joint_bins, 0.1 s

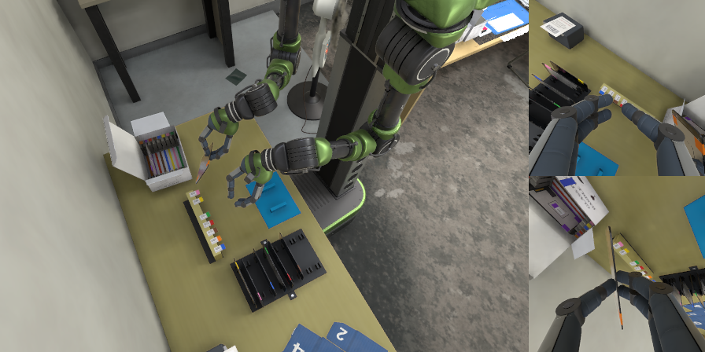R joints -41 -4 124 -56 -79 -98, 505 -21 1035, 59 14 -80, -65 66 -37, 0, tips 0 -8 145, 12 6 146, -12 6 147. L joints -2 -12 136 34 -67 103, 521 164 1064, 69 7 -72, 32 -92 22, 12, tips 0 15 145, 12 -14 146, -12 -14 146. Torso joints 682. Base. Camera 673 537 1963, -25 -38 -89, -84 55 0

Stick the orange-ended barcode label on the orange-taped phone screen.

136 131 130 144 125 118 0 128 128 128 128 128 128 128 128 128 127 126 126 124 129 115 24 128 128 128 128 128 128 128 128 128 128 128 128 128
